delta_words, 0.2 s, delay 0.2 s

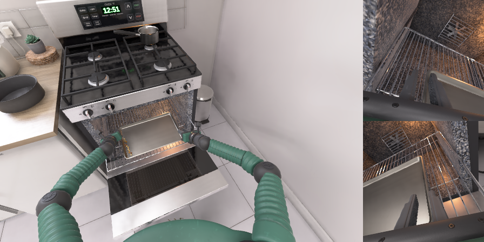R 3 851 633, -46 54 71, 89 24 39, 24. L -431 852 625, -21 54 81, 89 -24 39, 24. Base. Camera 1454, 0 76 64, 100 0 0

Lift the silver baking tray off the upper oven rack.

R left 1 down 19 away 4 cw 1 L right 10 down 18 away 13 cw 1 B500500500
